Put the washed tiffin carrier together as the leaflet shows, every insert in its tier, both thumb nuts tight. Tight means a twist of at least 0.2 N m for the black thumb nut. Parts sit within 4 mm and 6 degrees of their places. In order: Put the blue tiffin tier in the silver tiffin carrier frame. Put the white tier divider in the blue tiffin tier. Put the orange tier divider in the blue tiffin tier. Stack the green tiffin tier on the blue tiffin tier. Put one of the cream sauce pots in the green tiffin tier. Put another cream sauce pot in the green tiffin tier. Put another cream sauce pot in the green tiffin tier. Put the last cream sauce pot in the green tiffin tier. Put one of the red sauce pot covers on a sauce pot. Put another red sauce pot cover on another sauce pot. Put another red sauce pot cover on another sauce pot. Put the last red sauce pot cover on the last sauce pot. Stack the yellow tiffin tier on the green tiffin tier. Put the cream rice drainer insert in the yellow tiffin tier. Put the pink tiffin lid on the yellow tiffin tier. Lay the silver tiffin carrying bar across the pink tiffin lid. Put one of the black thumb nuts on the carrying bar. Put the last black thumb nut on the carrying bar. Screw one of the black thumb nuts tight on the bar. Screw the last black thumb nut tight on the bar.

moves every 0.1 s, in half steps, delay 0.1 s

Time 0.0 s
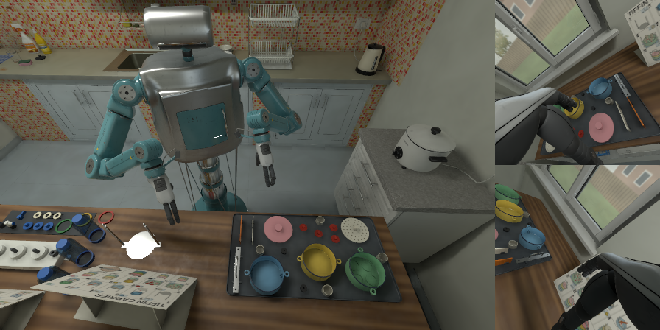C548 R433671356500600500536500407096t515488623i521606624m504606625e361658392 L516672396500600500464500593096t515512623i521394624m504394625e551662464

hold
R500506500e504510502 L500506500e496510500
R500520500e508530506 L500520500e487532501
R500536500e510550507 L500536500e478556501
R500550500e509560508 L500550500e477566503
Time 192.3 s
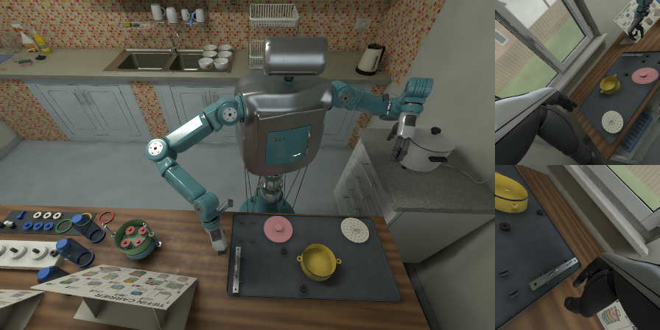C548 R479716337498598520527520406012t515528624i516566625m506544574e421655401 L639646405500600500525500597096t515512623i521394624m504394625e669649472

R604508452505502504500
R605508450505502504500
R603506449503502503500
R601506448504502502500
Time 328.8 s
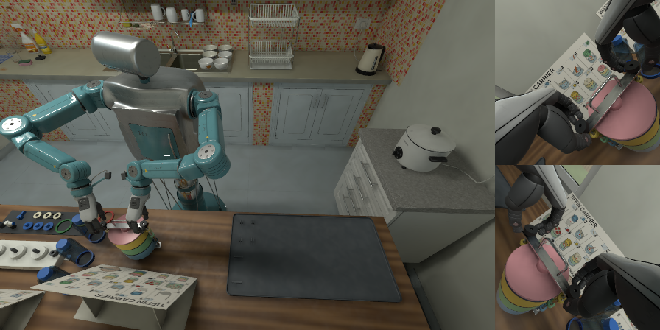C548 R360695353499600501542501409031t515524624i521570625m504570625e289627413 L399694353499600501498499600031t515476624i521429626m504431625e467627369

R499498497500426500500 L501502498499426497500m501499501
R500500496500432500500 L502502496500430500500e447514501
R502500496498442499500 L502502496500442500500
R503500499499464497500 L501500498498466499500
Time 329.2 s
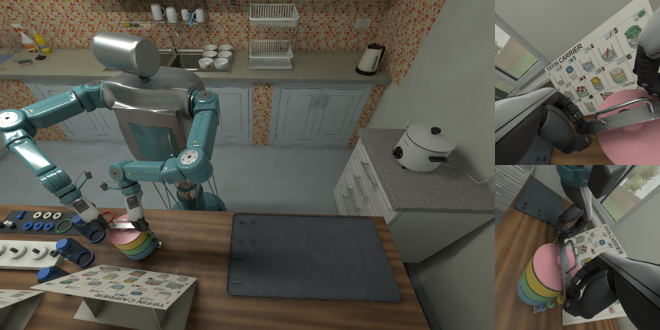C548 R360694353499600500579501438032t515523624i521570625m504570625e290624413 L399694353500600500453499588032t515476624i521429626m504429625e458630369

hold
hold
hold
hold
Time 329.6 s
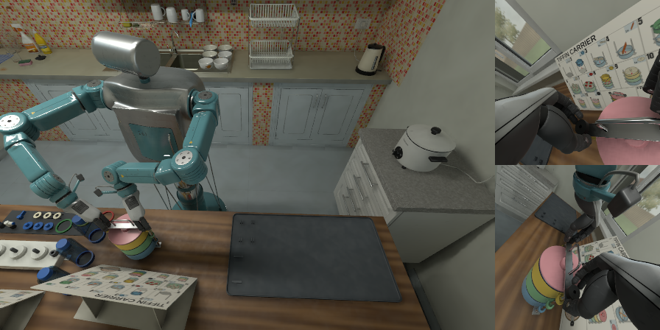C548 R360694353500600500587500451032t515523624i521570625m504570625e290627412 L399694353500600500440500580032t515476624i521429626m504429626e454631369

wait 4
R500500500500502500500t500504500i500496500m500496500 L499498502502502501500t501496500i500504500m500505500
Rt500505500i500495500m500495500 Lt501495500i500505500m500506500
R497500501500504500500t500505500i500495500m500495500 L499500502502504501500i500506500m500506500e498490499
R498500499500504500500t500505500i500495500m500495500 L500500500501504498500t500496500i500506500m500505500e498492499
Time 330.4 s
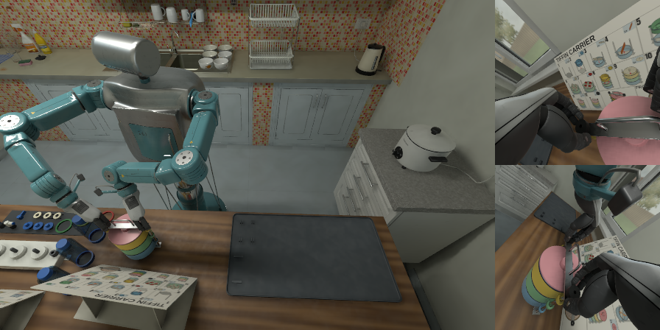C548 R360694353500600500587500450025t515527624i521566625m504566625e290626412 L399694353500600500441499581024t515473624i521433626m505434626e455630369

R500500500500504500500t500503499i500498499m500499499 L500500500501504498500t500499500i500502500m500501500e500496500
R500502500500508500500t500508497i500495498m501498498 L497500501500508500500t500494498i500505498m500502498
R499502502499530502500t501514496i499492497m501497498e497490503 L499500502500530500500t501488497i499508497m500503498
R498500504502552501500t501514496e492492508 L498500504500554500500t501485496i499510497m500505498
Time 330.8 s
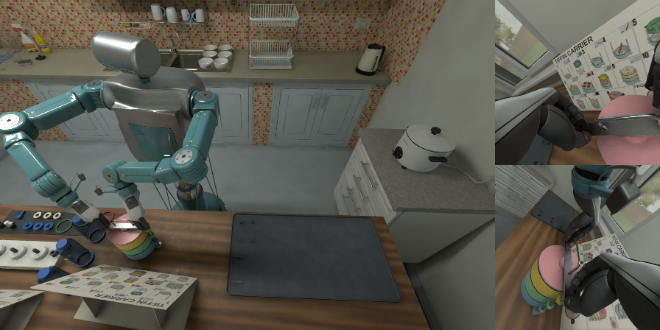C548 R360694353500600500585500447021t515528624i521564625m504564625e290626413 L399694353500600501444500583021t515472624i521434626m504436626e455629369

R500500504500566500500i499491498m500496499 L500498504499566502500
R501500503500574500500m500495499 L500498504499574502500i500511497m500506498
R501500503500582500500 L500500504500580500500e568476504
R502500501500590500500t503512497 L501500503502588501500
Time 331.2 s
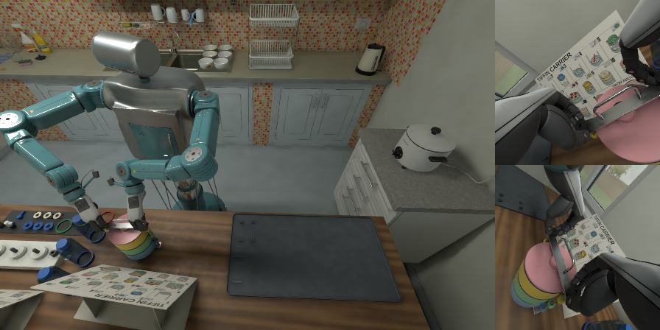C548 R360695353499600500555501416019t514530623i521564625m504565625e289625413 L399694353500600500485500599019t516469624i521434626m504436625e465626369

R502500501500600500500 L503500503502598501500
R503500499500608500500e559524454 L503500503500606500500e583476521
R501498498500608500500 L501500503500606500500
R499498497499602502500 L500500500502600501500
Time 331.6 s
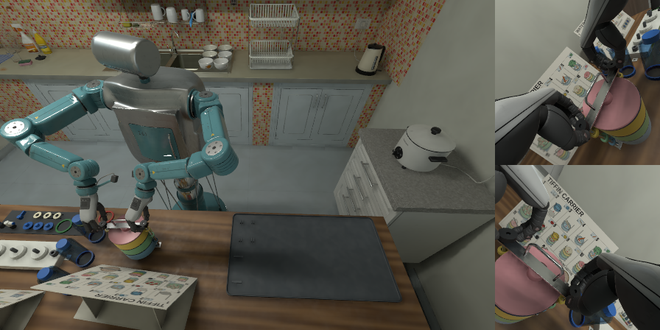C548 R360694353500600500488500401019t515530624i521564625m504564625e297631407 L399694354501600500552500586019t516469624i522435625m504436625e481621371

R500500500499568502500e556512468 L498498499501568503500
R499498502499530502500 Le501480503
L497498501500506500500
R499498502
